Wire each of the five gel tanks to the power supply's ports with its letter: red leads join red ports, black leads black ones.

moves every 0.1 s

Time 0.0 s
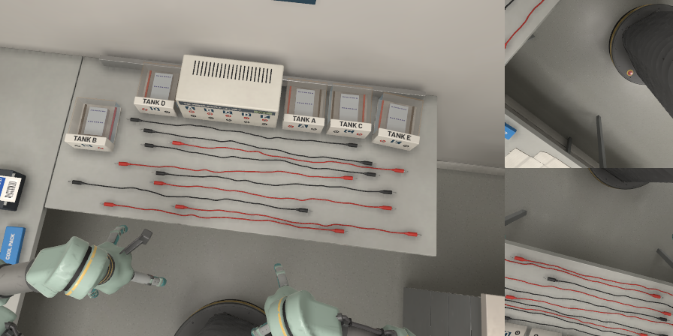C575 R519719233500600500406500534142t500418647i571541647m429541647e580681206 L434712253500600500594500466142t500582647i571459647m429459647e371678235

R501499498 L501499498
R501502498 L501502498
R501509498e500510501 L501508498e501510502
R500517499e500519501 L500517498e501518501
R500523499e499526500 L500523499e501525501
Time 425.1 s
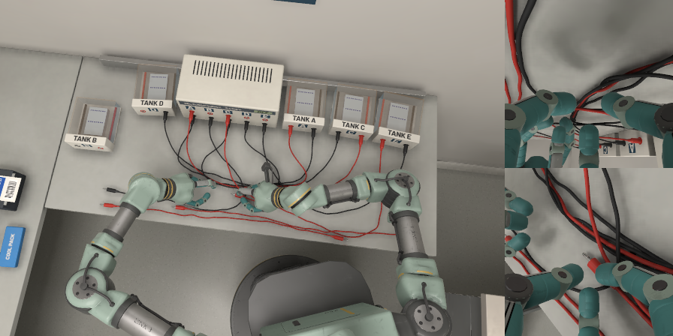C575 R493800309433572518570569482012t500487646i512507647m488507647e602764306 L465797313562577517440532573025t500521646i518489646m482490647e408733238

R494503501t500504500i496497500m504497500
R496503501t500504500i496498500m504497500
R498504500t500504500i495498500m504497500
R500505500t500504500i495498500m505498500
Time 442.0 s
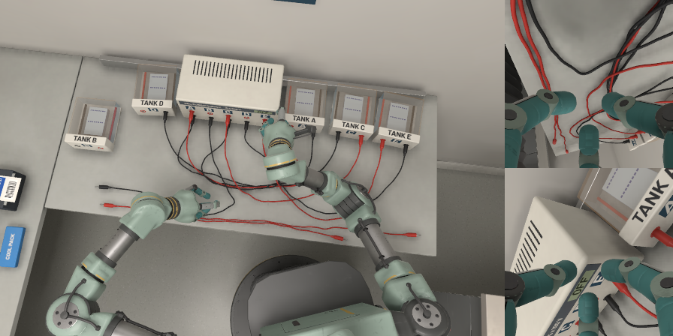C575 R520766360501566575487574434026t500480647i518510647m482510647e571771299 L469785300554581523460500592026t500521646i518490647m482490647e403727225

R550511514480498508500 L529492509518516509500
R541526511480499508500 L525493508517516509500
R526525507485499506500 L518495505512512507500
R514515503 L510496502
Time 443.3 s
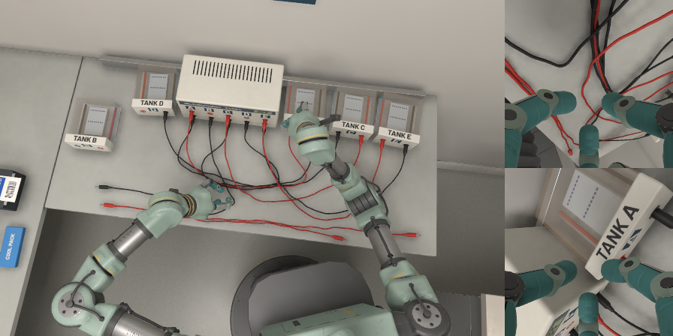C575 R534774364494580559483558420026t500480647i518510647m482510647e581774299 L477784304551581528478481596026t500521646i518490647m482490647e405727232

B489508462
B486511451
B484513442
B481514434
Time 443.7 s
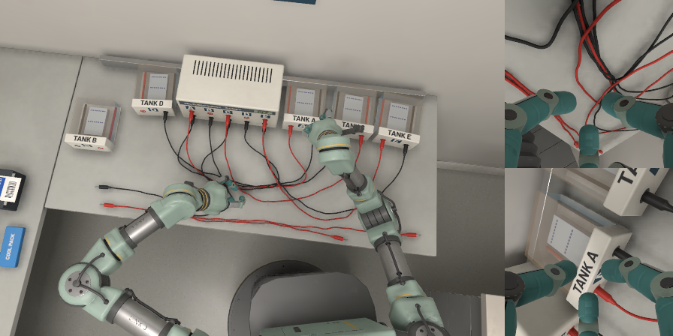C575 R551774358501580560474558423026t500480647i518510647m482510647e590774287 L487784305554581522489481597026t500521646i518490647m482490647e407727244

B479515427
B478517422
B478518418
B477519416
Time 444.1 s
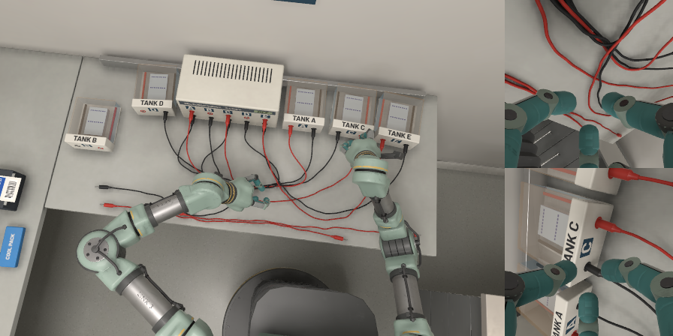C575 R583774341515580558456558431026t500480647i518510647m482510647e603774265 L508783305558581509513481597026t500521646i518490647m482490647e415727262

B477519416
B477519417
B478517420
B479516425
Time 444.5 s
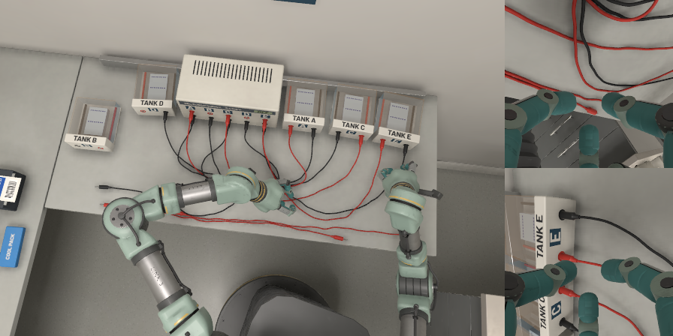C575 R609774318528580552441558443026t500480647i518510647m482510647e612773239 L528784300558581495535481592026t500521646i518490647m482490647e428727280

B481515431
B483514438
B485511447
B488509457
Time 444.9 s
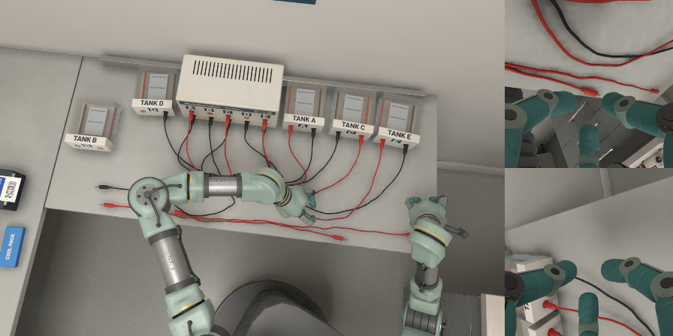C575 R625774297537580546432558455026t500480647i518510647m482510647e614773218 L543784293556581484551481584026t500521646i518490647m482490647e441727292

B491507468
B494505479
B497502490
hold
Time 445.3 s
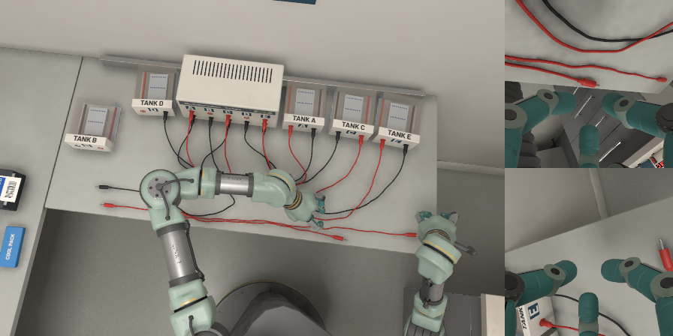C575 R630774288540580544429558460026t500480647i518510647m482510647e613773210 L548784290555581481557481580026t500521646i518490647m482490647e446727296

hold
hold
hold
hold
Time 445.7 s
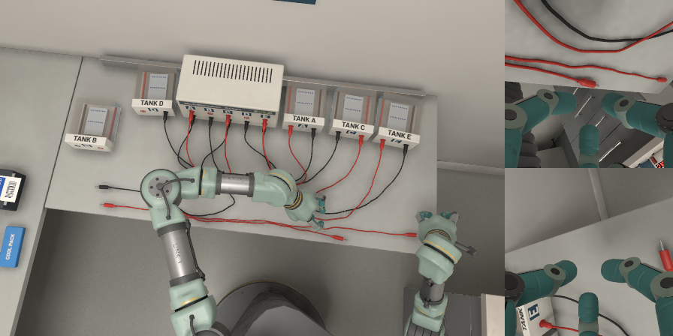C575 R631774288540580544429558460026t500480647i518510647m482510647e613774211 L548784290555581481556481580026t500521646i518490647m482490647e446727296

R501501497498500505500 L515500496505505498500
R504505496496500511500 L531503493511510496500
R506509495495499516500 L548505490515514494500
R508512494494499518500e510490499 L557506489518515494500
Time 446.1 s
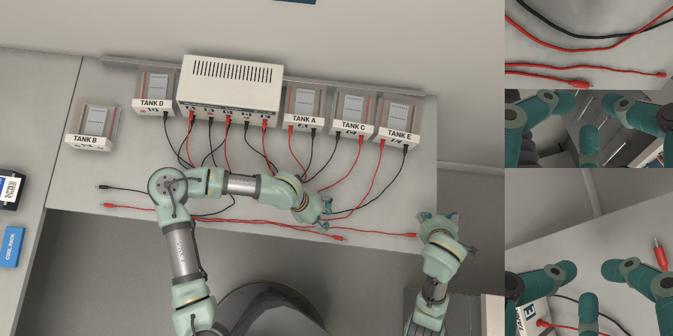C575 R631775287534585541425551458026t500480647i518510647m482510647e614773211 L554785289556581483562473574026t500521646i518490647m482490647e452728298

R508514493494499519500e517487495 L561506488518516493500
R508515492493499519500e523483492 L562506487519516493500
R508516492493499519500e524483490 L562507487519516493500
R507517492493500519500 L562506487519516493500
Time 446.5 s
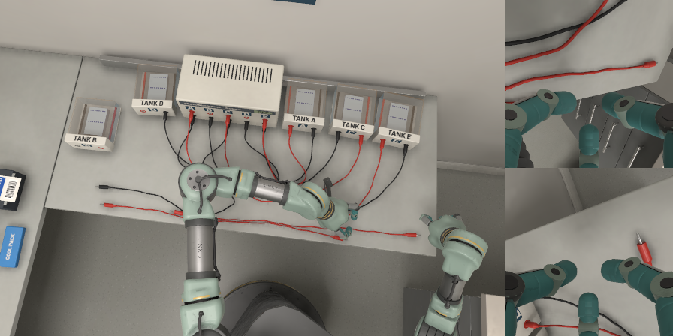C575 R633781286516592535417532454026t500480647i518510647m482510647e619769209 L573787287559580489570456556026t500521646i518490647m482490647e469730301

R508517492494500519500 L562507487518516493500
R507517493494500519500 L562507487518517493500
R507517494494499519500 L562507488519517493500
R506518494493499519500 L562508488519516492500
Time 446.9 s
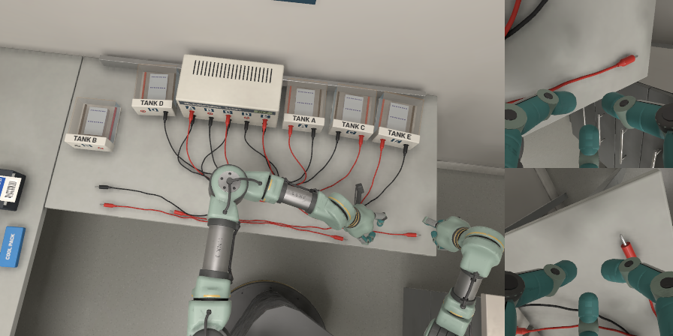C575 R635786284497596528413512452026t500480647i518510647m482510647e623766208 L592789284562578493575443534026t500521646i518490647m482490647e486734300

R506518495493499519500 L561510488519516492500
R504519495493499519500 L559512488518516492500
R502518497495500516500 L552518490517515493500
R499518498496500514500 L543522492515513494500
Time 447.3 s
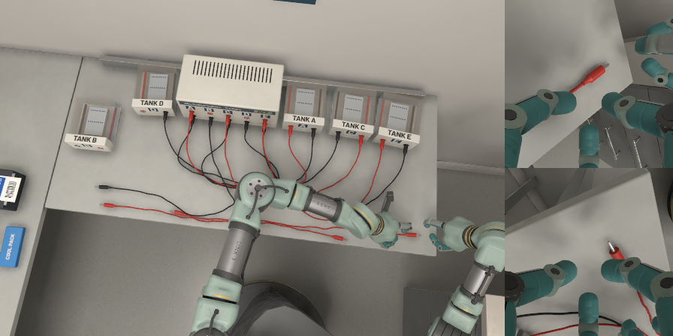C575 R637792283478595521413491451026t500480647i518510647m482510647e623762210 L610793281567574496574433509026t500521646i518490647m482490647e502739297

R498513498497500509500 L528519495
R498507498 L515511496506505498500
L505504498
hold
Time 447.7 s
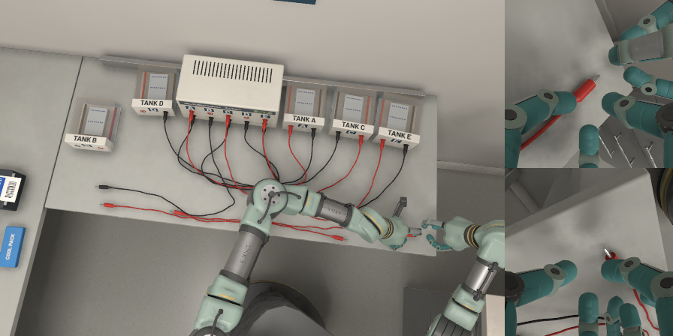C575 R636796283471594518414483451026t500480647i518510647m482510647e623760211 L618798280569572497572431498026t500521646i518490647m482490647e509743294

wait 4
R498498498
hold
hold
R495506500 L502504499
R492513502 L506509500500499499500
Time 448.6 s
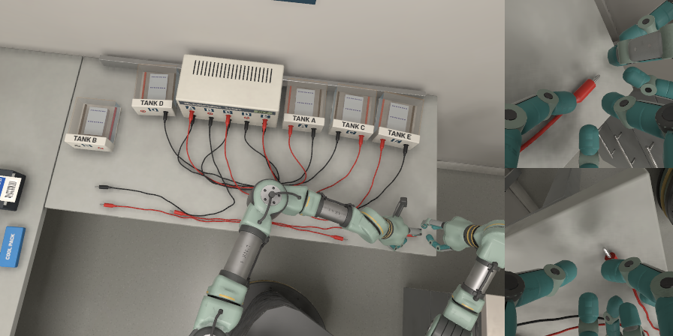C575 R636796283471594518414483452026t500480647i518510647m482510647e623760211 L618798280569572498572431497026t500521646i518490647m482490647e509743294

R491517503 L509513499
R492516503 L510513500
R494513502 L509511499
R495511500 L508509499
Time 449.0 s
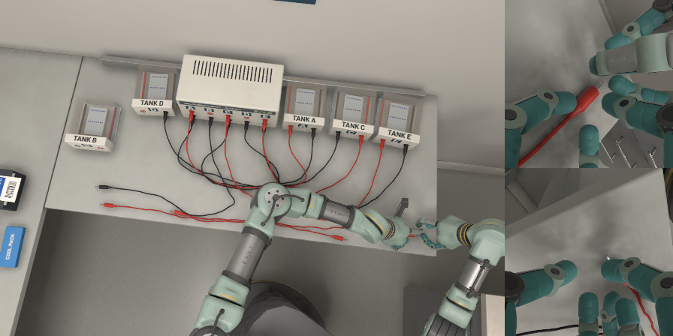C575 R634802284471594518414483452026t500480647i518510647m482510647e621763212 L621802280570572498572430498026t500521646i518490647m482490647e511746292

R497509499 L506507498
R498507498 L505506498t500497500i496502500m504502500
L503505498t500496500i495502500
Lt500496500i495502500m504502500
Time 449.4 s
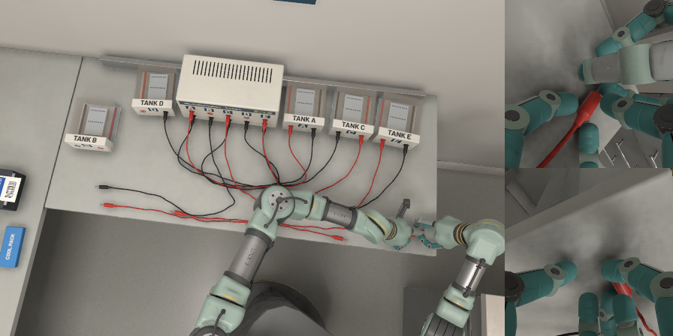C575 R634805284471594518414483451025t500480647i518510647m482510647e620764211 L623805280570572498572430498022t500519646i517491647m483490647e513748291

Ri500501500 L500502500t500496501i495503500m505503500
L499501499t500496501i495503500
L499501499t500495500i495503500m505503500
Lt500494500i500500499m500499500
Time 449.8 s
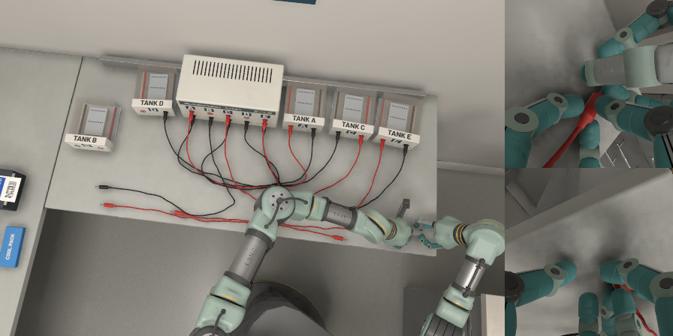C575 R634805284471594518414483451024t500480647i517510646m482510647e620764211 L623806280570572498572430498011t500514647i512494648m487494647e514749291

Ri502501501 Lt500496499i500499499m500499499
Ri502502501 Lt500495497i491504496m508503496
Lt500492495i485508493m514507493
Lt500489494i481510490m518510490
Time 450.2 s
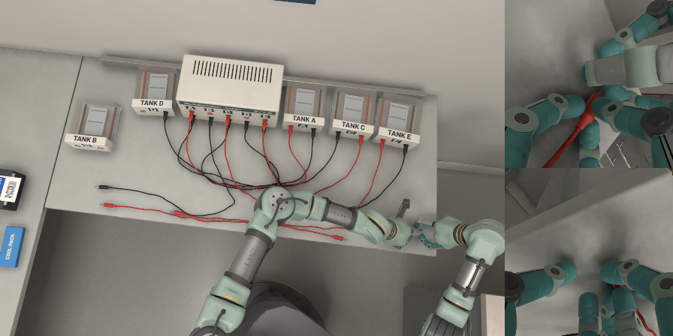C575 R634805284471594518414483452024t500480647i516510646m482510647e620764211 L623806280570572498571430498010t500512647i512494647m488494647e514749291

Ri503501501 Lt500489494i483509490m517509491
Li483508490m517507491
R500497498i503502501 L498497499i483507490
R507490499 L493483502500497500500
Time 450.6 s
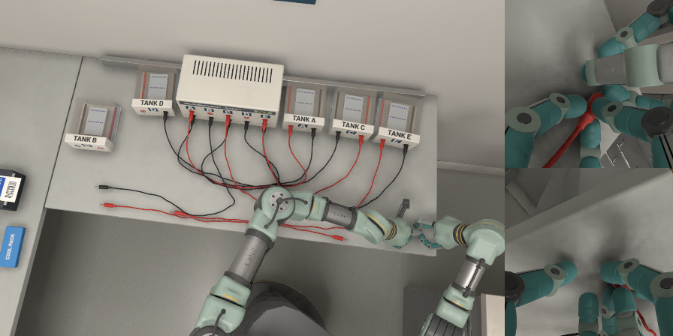C575 R634805284471594518414483452025t500480647i517510646m482510647e620764211 L623806280570572498572430498008t500511646i511495647m489495647e514749291

R515481499i503502501 L485467506501494499500
R513467499i501500501 L470458513502489498500
R504459498i500499500 L454459519503486497500
R491457498i499499500 L442466524503484496500
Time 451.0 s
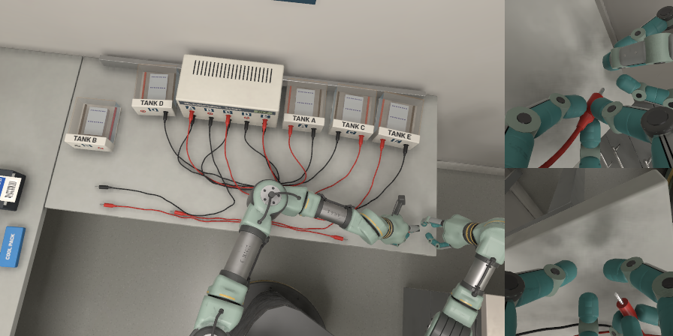C575 R638798285471594518414483452026t500480647i519511647m482510647e622758213 L617797283570571505571429503007t500511646i511495647m488495647e507744295

R484462498 L436473527503483496500
R485473497 L433478529503483496500
L433482530503482496500
L432484530503482496500i482506490
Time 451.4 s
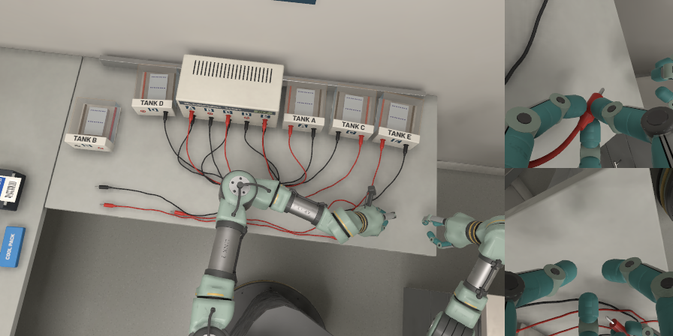C575 R634789284471594518414483452026t500480647i518511647m482510647e623757213 L597789292571567520566426513007t500511646i511495647m488495647e488742299

L432486530503482496500
R498497498 L432488530503483496500
R498498498 L432489530504483496500
L432491530504483497500
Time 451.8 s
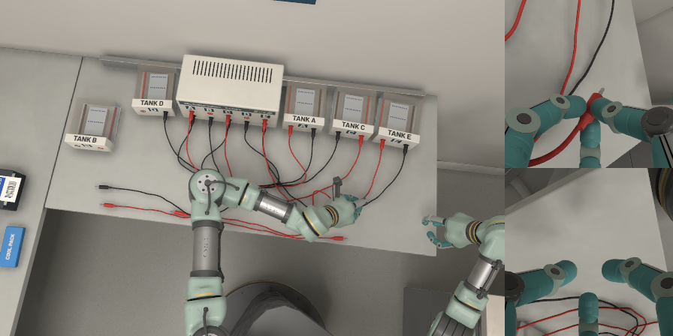C575 R634788284471594518414483452026t500480647i518511647m482510647e623756213 L576785302569563535560423522007t500511646i511495647m488495647e468742300

L431492530504482497500
L431494530503482497500
L432494531503482496500m518506490
L432494531503483496500
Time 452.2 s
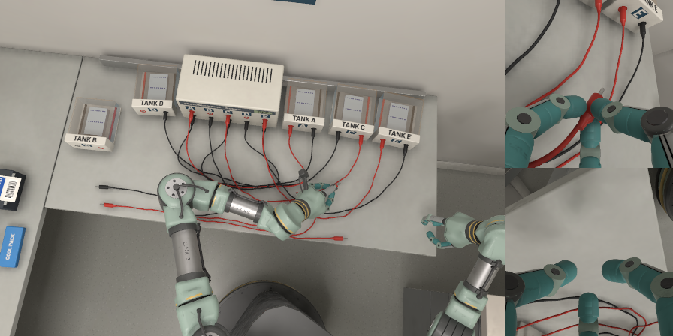C575 R633789284471594518414483452026t500480647i518511647m482510647e623756213 L558784311564560548553420529007t500511646i511495647m488495647e449742296

L432494530503483496500
L432494530504483496500
L432494530504482497500
L432494531504482497500
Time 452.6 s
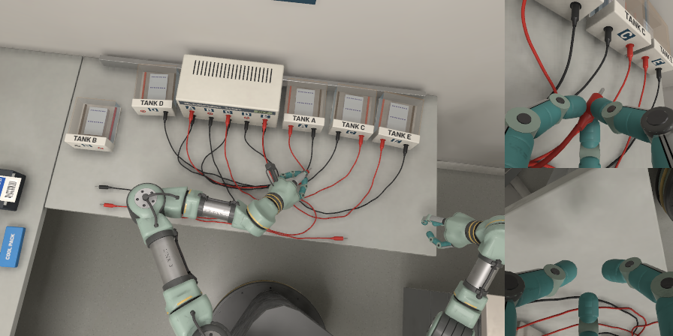C575 R633789284471594518414483452026t500480647i518511647m482510647e623756213 L537782320557556560544417535007t500511646i511495647m489494647e432740288

L432494531503482497500
L432496531503482496500
L432497531503482496500
L432498531504482496500t500491496i481506490m518506490
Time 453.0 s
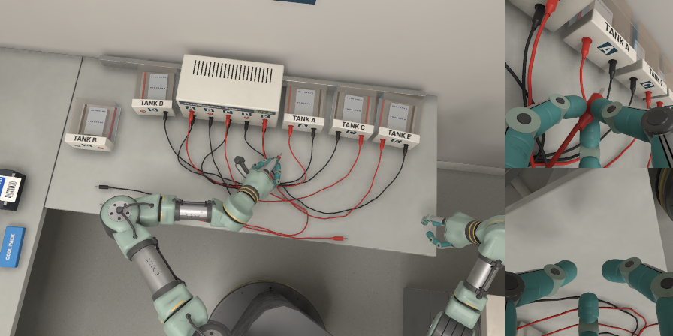C575 R633789284471594518414483452026t500480647i518511647m482510647e623756213 L516781330546552572534415539007t500511646i511495647m489494647e418737280

L433499531504483497500
L433501530504483497500
L432503531504483497500
L433505531503482496500
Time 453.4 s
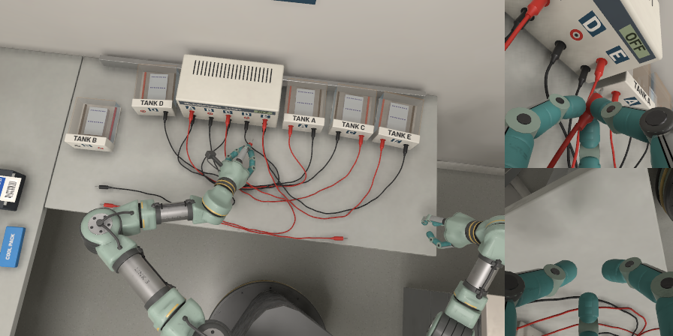C575 R633789284471594518414483452026t500480647i518511647m482510647e623756213 L495781340535547581524412541007t500510646i511494647m489494647e409733271

L433507531503482496500
L435510533503482496500
L438514534503483497500
L450522535503485497500
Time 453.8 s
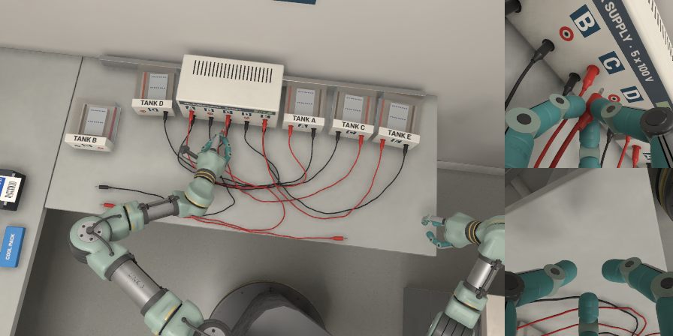C575 R633789284471594518414483452026t500480647i518511647m482510647e623756213 L472785351519543588511410542007t500510646i511494647m489494647e405730267

L464527534503487498500
L480522524
L491514514
hold
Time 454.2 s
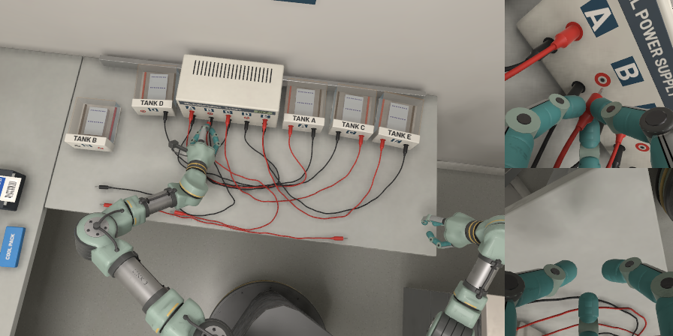C575 R633789285471594518414483452026t500480647i518511647m482510647e623756213 L463792360510541591505409540007t500510646i511494647m489494647e408733269

hold
hold
hold
hold
Lt500493496i480506489m519505490
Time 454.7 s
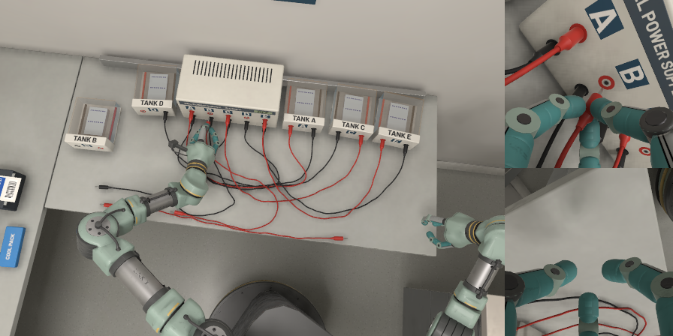C575 R633789284471594518414483452026t500480647i518511647m482510647e623756213 L463793361510541591504409540007t500510646i511494647m489494647e408734270

L501497499
hold
hold
hold
hold
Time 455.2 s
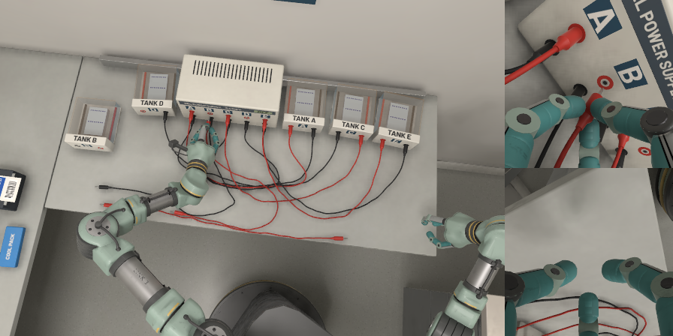C575 R633789284471594518414483452026t500480647i518511647m482510647e623756213 L463792361510541591504409540008t500510646i511494647m489494647e408734270

L501497501498499500500
L502497503497498500500
L502496504495498500500
L502496504495498501500
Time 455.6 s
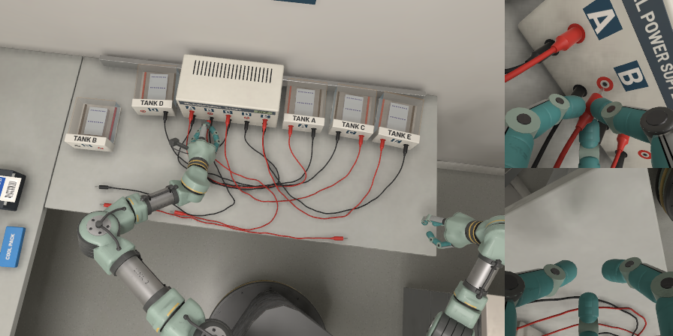C575 R633789284471594518414483452026t500480647i518511647m482510647e623756213 L463792362508543590504410543008t500510646i511494647m489494647e408734270

L502496505
L502497505498499500500
L502498506
L502498506
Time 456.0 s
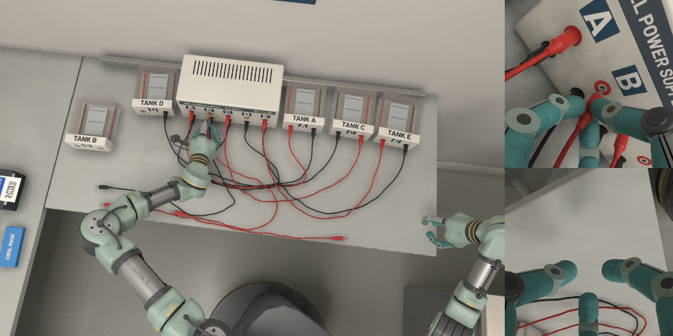C575 R633789284471594518414483452026t500480647i518511647m482510647e623756213 L464792364507546589503411546008t500510646i511494647m489494647e409734271

L501498507
L501498506
L501498506t500494497i480506488m519505489
L501498506
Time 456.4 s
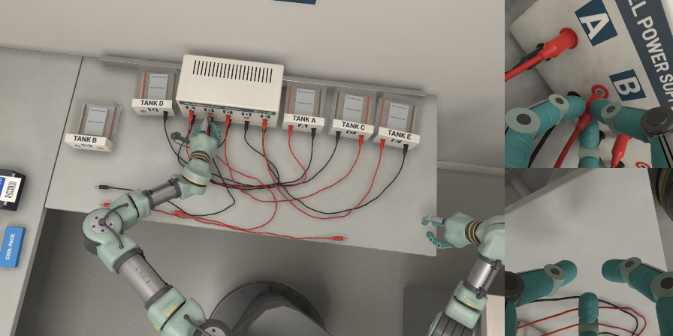C575 R633789284471594518414483452026t500480647i518511647m482510647e623756213 L464792366507546588503411546007t500510646i511494647m489494647e410735272

L501498505
hold
hold
Lt500495498
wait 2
Lt500497499i489503495m510503495
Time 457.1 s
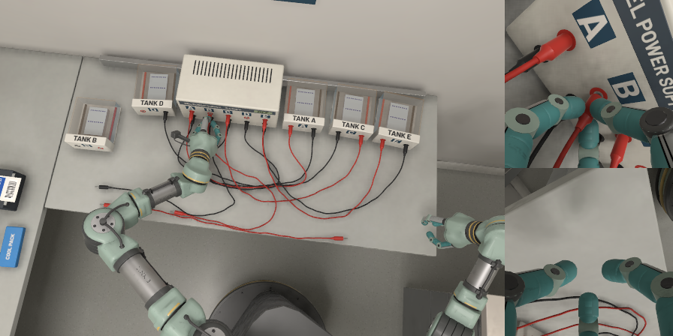C575 R633789284471594518414483452026t500480647i518511647m482510647e623756213 L464792367507546588503411546008t500510646i511494647m489493646e411735273

L500498500t500500499i499500500m501500500
L500498499t500502500i501500500m499499500
L500498498t500503500i502499500m498499500
L500497494502501500500t500504500i503499499m497499499
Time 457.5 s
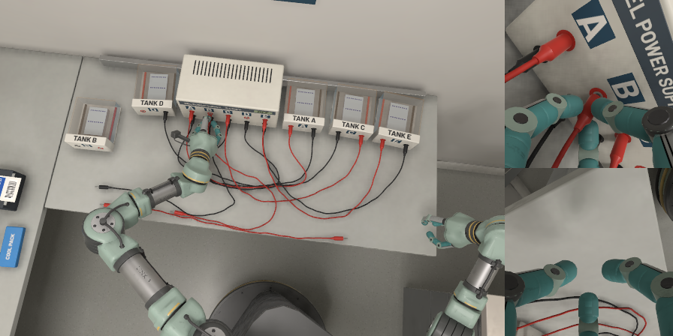C575 R633789284471594518414483452026t500480647i518511647m482510647e623756213 L464792367507546588503411546012t500512646i513493647m486492647e411735273

L500497490503502500500t500499500i498501499m502501499
L499497487505502500500
L498497487505503500500t500498501i496502500m503502500
L499498489504502500500t500498501i500500499m504502500
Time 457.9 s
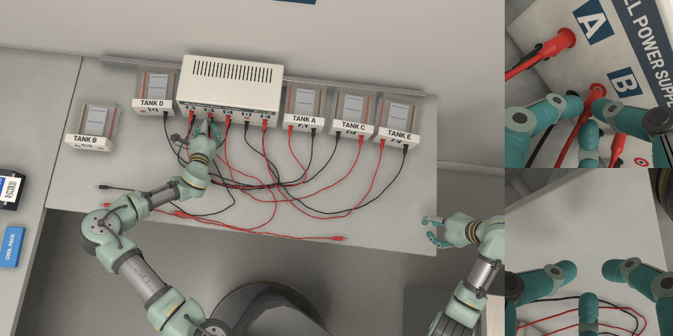C575 R633789284471594518414483452026t500480647i518511647m482510647e623756213 L464791364509543590504410542010t500511646i511493647m488493646e409734271

Li501499500
Lt500498499i496502498m503502498
L500499499t500491495i486508493m511506493
L500498501t500499500i499501500m501501500
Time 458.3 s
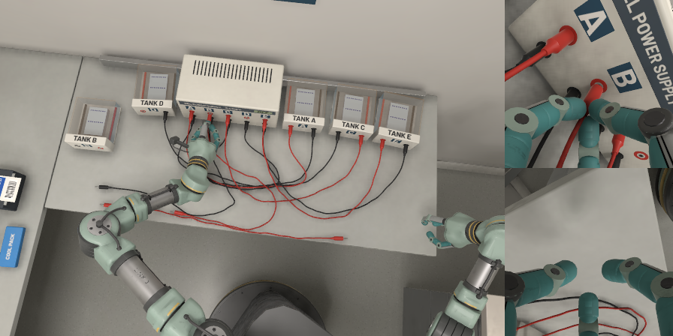C575 R633789284471594518414483452026t500480647i518511647m482510647e623756213 L464791363510541591505409541001t500507645i508495645m492496645e409734270

L501498503t500494497i493504495m509505495
L501496506t500487493i484509489m518509489
L501496509t500502502i500500502m500499502
L501496510t500499500i497502499m503502499
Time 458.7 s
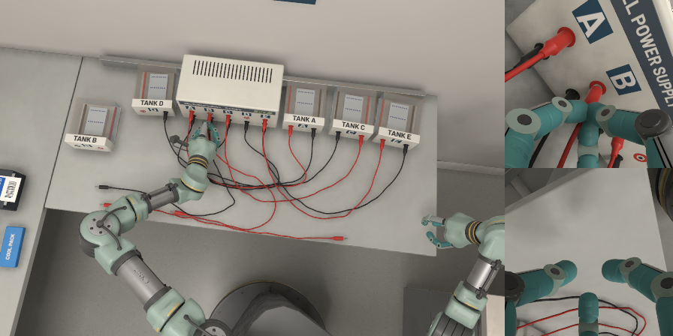C575 R633788284471594518414483452026t500480647i518511647m482510647e623756213 L464791364510541591505409541000t500504644i507496644m494496644e409734271

L501497511i496503498m504503498
L502497509t500503501i500501501m500501501
L501497508t500504502
Lt500504502
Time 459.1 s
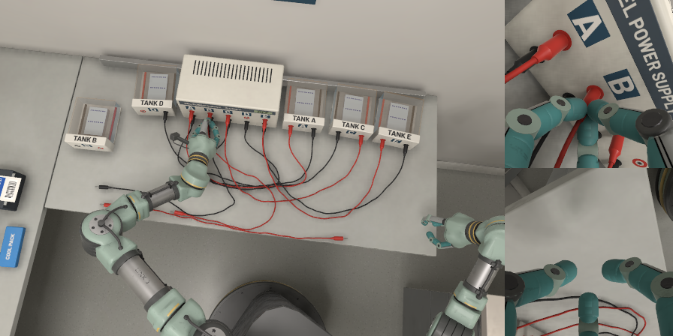C575 R633788284471594518414483451026t500480647i518511647m482510647e622756213 L464791365510542590505409541002t500507646i509494646m492494646e410735272

Lm499502501
Lt500501500
Lt500500499i499503500
Lm499503500
Lt500499500
L501498505t500504500i504501500m494501500
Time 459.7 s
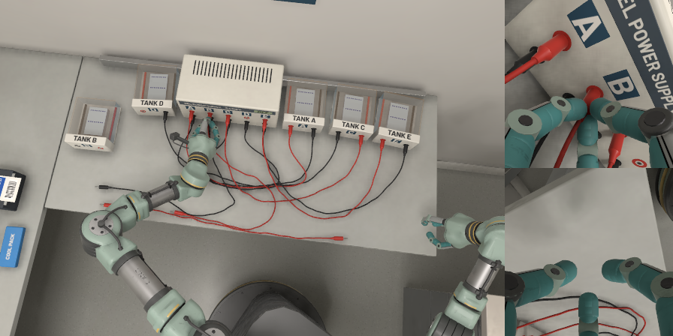C575 R633788284471594518414483451026t500480647i518511647m482510647e622756213 L464791365510542590505409542004t500510647i508494647m492494646e410735272

L500498501t500511500i511497500m487497500
L500498495500500499500t500510500i513496500m486496500
L499497490i513496501
R499498497500501500500 L500494483499501500500i505497500m498497500
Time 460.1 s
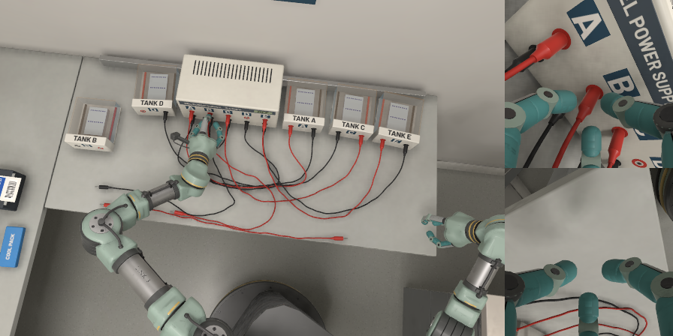C575 R633789285471594518414483452026t500480647i518511647m482510647e622756213 L464791366510542590504409542026t500520647i519491646m480491646e410734272

R493497496496504501500 L505481477499504501500i499499500m502499500
R486498495492508502500 L515471471499509502500
R479499496488511503500e497490507 L528467463498514503500
R474500495486513503500e499490504 L540471456497519504500
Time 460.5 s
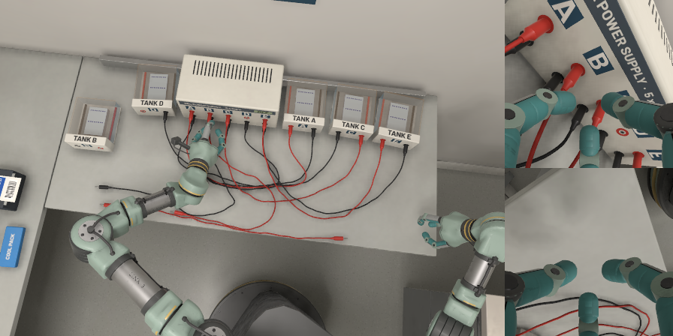C575 R629789284470595513411478460026t500480647i518511647m482510647e622756214 L469784357517543588510410542026t500520647i519490646m481490646e406731268

R471500495485513503500e500487505 L549478450496522505500
R470500494485514503500e501487504 L553483448496524505500
R469500494485514504500e500485506 L556488447496525505500
R469500493485514504500 L556492446495525505500
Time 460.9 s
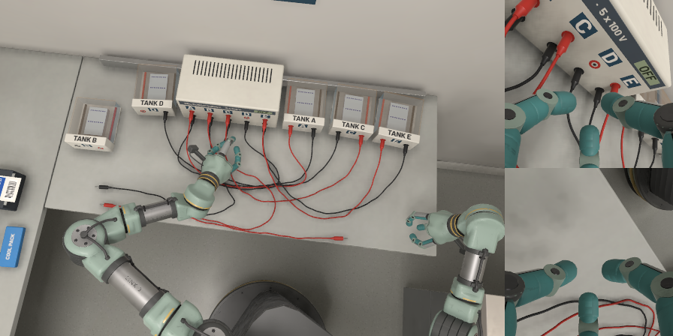C575 R620789282469595502407470477026t500480647i518511647m482510647e623752215 L485779342535549580525413542026t500520647i519490646m482490646e404728265

R468500493485514504500 L557496446495525505500
R468500494485513504500 L557498446495525505500
R469501494485513504500 L557501446496525505500
R469501494485513504500 L556502447496525505500
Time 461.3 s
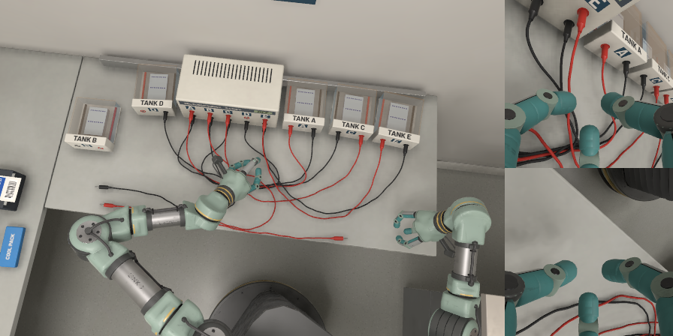C575 R611790281465593492407464495026t500480647i518511647m482510647e622749216 L503779326551555566540417538026t500520647i519490646m482490646e406730268

R469501494485513504500 L557503446496525505500e522513524
R468500494485513503500 L557503447495524505500e527514527
R468501494485514504500 L557503447495524505500e532513530
R469501494485514504500 L557505447495524505500e537514532
